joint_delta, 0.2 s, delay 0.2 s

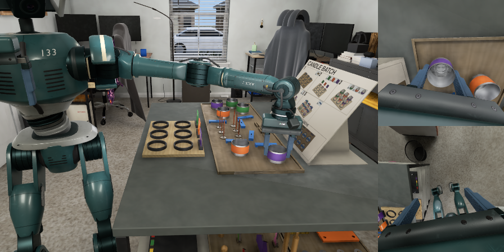R joints 120 13 -92 85 -61 97 -106, 416 1 275, 0 0 -100, 0 -100 0, 110. L joints 66 73 -60 42 -100 90 -64, 390 701 34, -1 0 -100, -51 -86 0, 57. Torso joints 369. Base. Camera 1005 204 430, -88 29 -38, 31 95 0

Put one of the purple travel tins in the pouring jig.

L514534508602502542568491 B500500500
